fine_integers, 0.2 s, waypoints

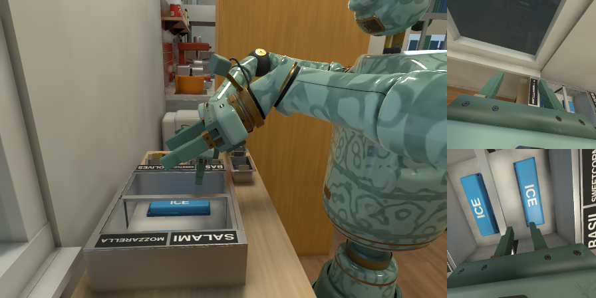R 534 -46 158, 18 3 -98, 18 -98 0, 33. L 509 321 383, 85 16 -50, 20 -98 1, 72. Base. Camera 388 729 541, 9 -94 -34, -99 -10 2
53403,-4627,15750,-31028,-2777,-2895,3348,50891,32105,38346,-26343,-2693,-15180,7166,0,0,0

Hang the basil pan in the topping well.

52183,-9761,15801,-31078,-2609,-2780,3347,50828,32032,38293,-26391,-2620,-15109,7166,16,35,2
